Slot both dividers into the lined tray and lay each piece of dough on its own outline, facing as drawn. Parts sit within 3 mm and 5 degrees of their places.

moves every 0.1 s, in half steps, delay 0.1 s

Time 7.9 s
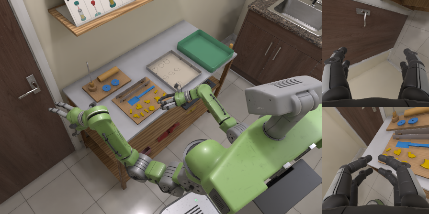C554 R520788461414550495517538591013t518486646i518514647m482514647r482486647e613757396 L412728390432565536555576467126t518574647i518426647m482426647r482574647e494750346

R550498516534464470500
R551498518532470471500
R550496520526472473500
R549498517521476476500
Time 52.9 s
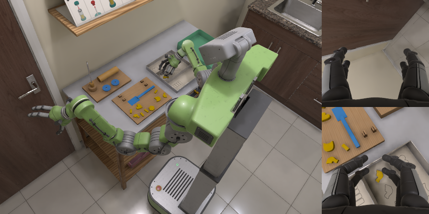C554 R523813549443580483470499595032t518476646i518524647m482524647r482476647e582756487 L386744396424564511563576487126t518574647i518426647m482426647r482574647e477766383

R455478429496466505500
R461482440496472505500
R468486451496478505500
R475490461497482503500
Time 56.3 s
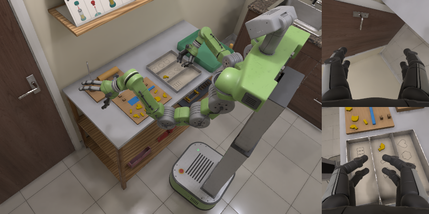C554 R558805565448576462441500581032t518476646i518524647m482524647r482476647e624753519 L433742434424564511563577487126t518574647i518426647m482426647r482574647e524764419

hold
hold
hold
hold
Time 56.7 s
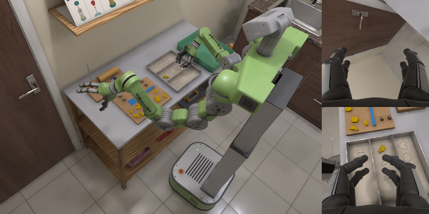C554 R556805564448577463441500581032t518476646i518524647m482524647r482476647e624753519 L431743432424565511563576487126t518574647i518426647m482426647r482574647e523764419

hold
hold
hold
R499498494
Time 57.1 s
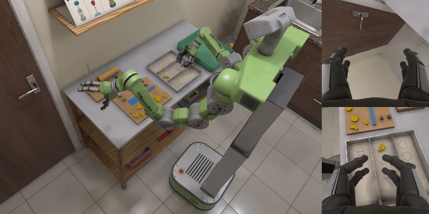C554 R557805564448577462441500581032t518476646i518524647m482524647r482476647e624753519 L432742433424564511563576487126t518574647i518426647m482426647r482574647e523764419

R493500484
R482504468e498516480 Le499498502
R468506448e498526470 Le499498502
R456510431
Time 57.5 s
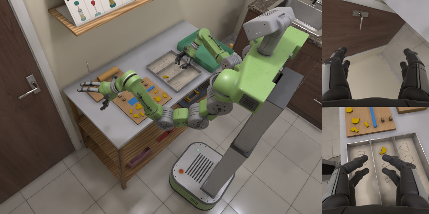C554 R554806560448577463442500581032t518476646i518524647m482524647r482476647e624754517 L432742433424565511563576487126t518574647i518426647m482426647r482574647e523764419

R447510419
R444510413
R441510411
R440510412
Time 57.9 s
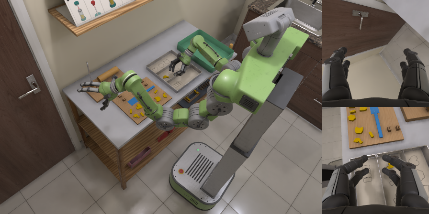C554 R542808543448577463441500581032t518476646i518524647m482524647r482476647e624758508 L431742433424565511563576487126t518574647i518426647m482426647r482574647e523764419

R438512414
R438512414499502502500
R440512415
R444514413
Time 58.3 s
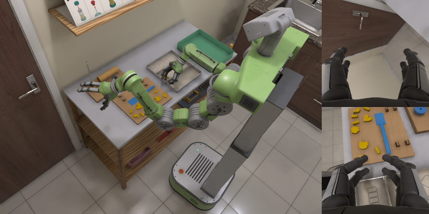C554 R529811525448577463442500581032t518476646i518524647m482524647r482476647e623760502 L431742433424565511563576487126t518574647i518426647m482426647r482574647e523764419

R451516417
R461516424
R468514438
R473514450
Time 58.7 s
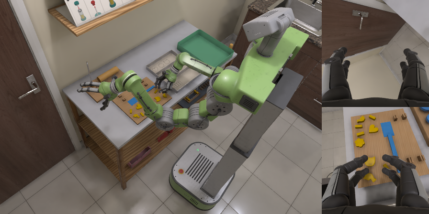C554 R519814509448577463442500582032t518476646i518524647m482524647r482476647e621761498 L431742432424565511563576487126t518574647i518426647m482426647r482574647e523764419

R479510462
R486508473
R494504485
hold
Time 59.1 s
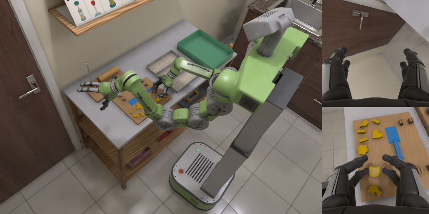C554 R514817501448577463442500582032t518476646i518524647m482524647r482476647e619762497 L431742433424565511563576487126t518574647i518426647m482426647r482574647e523764419

hold
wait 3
R503500503
hold
R503498503
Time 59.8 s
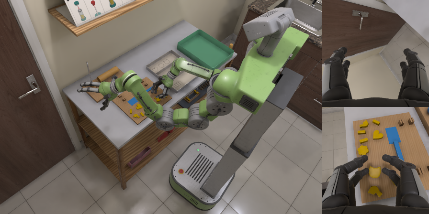C554 R514817501448577463442500582032t518476646i518524647m482524647r482476647e619763497 L431742432424565511563576487126t518574647i518426647m482426647r482574647e523764419

hold
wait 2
R506512499
R510524498
R510528498500498500500
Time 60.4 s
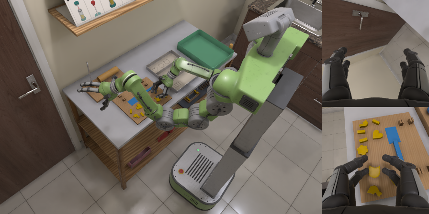C554 R514817502447577463442500582032t518476646i518524647m482524647r482476647e619763497 L431742432424565511563576487126t518574647i518426647m482426647r482574647e523764419

R507524498
R503518500
R504514501
R503506500500500500500
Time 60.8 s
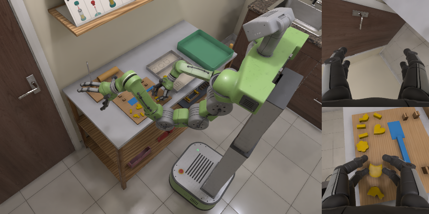C554 R515823501448577462441500581032t518476646i518524647m482524647r482476647e619765497 L431742433424565511563576487126t518574647i518426647m482426647r482574647e523764419

hold
hold
hold
Rm500496500r500505500
hold
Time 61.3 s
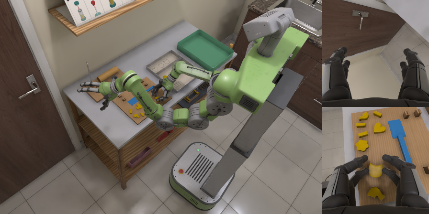C554 R515824501448577462441500581032t518476646i518524647m482524647r482476647e619765497 L431742432424565511563576487126t518574647i518426647m482426647r482574647e523764419

Rm500496500
Rm500496500r500503500
Rr500505499
Rm500495499r500506499
Rm500494498r500507498
Rm500493498
Rr500507498
hold
Rm500493498
hold
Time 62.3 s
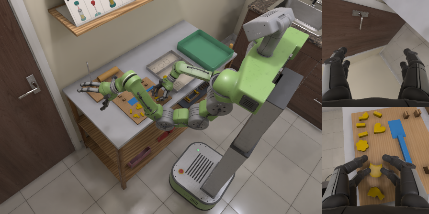C554 R515824501448577462441500581032t518476646i518524647m482520647r482481647e619765497 L431742432424565511563576487126t518574647i518426647m482426647r482574647e523764419

R503498503
R503492503
R503482500
R502466501
R505456507500502500500
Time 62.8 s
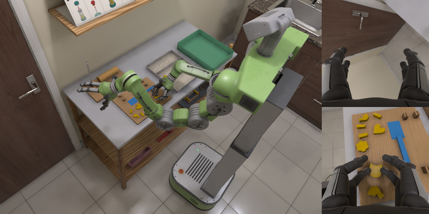C554 R515821501448577462441500581032t518476646i518524647m482520647r482481647e619764497 L431742433424565511563576487126t518574647i518426647m482426647r482574647e523764419

R509452528500514500500
R511458550500526500500
R506470575500534500500
R504486591500538500500
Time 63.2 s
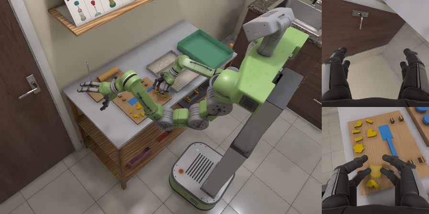C554 R516813509444577469452500588032t518476646i518524647m482519647r482481647e622762496 L431742432424565511563576487126t518574647i518426647m482426647r482574647e523764419

R499498600500538500500
R498502601500538500500
R503502598500540500500
R515504592500540500500
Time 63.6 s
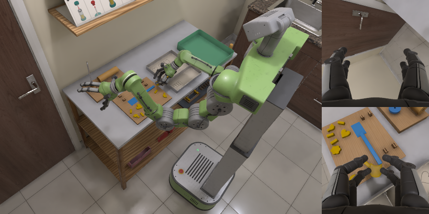C554 R516812530438577485477501597032t518476646i518524647m482519647r482481647e621761499 L431742433424565511563576487126t518574647i518426647m482426647r482574647e523764419

R521502589502540501500
R523502589503540500500
R525502587503540500500
R524502584502538501500
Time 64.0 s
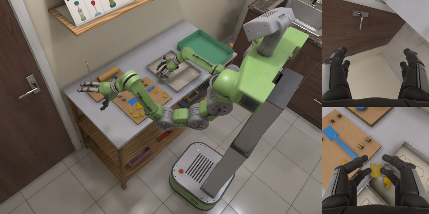C554 R519813549436577503506501600032t518476646i518524647m482519647r482481647e622761501 L432742432424564511563576487126t518574647i518426647m482426647r482574647e523764419

R527504581500538500500
R528504580501540498500
R531502576501540498500
R530502574502538501500
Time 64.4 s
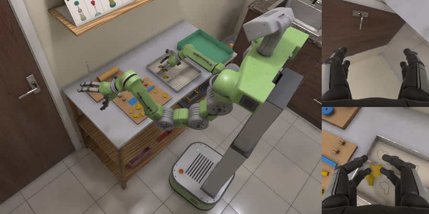C554 R525814566440577520533501595032t518476646i518524647m482519647r482481647e622761503 L431742433424565511563576487126t518574647i518426647m482426647r482574647e523764419

R527502571502536501500
R521502566501532498500
R515500558501528498500
R511500550500524500500
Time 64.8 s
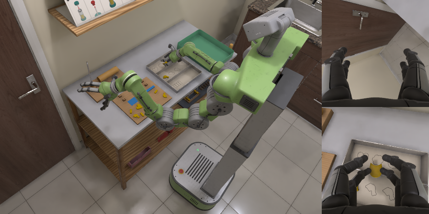C554 R530814581446577534554501584032t518476646i518524647m482519647r482481647e620761506 L432742433424564511563576487126t518574647i518426647m482426647r482574647e523764419

R508500538502518501500
R507498526502512501500
R507500513501506498500
hold
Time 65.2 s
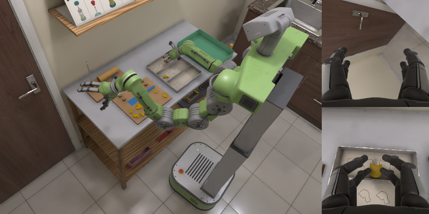C554 R531815589450577541564501577032t518476646i518524647m482519647r482482647e618761509 L431742433424565511563576487126t518574647i518426647m482426647r482574647e523764419

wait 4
R501498498
hold
hold
hold
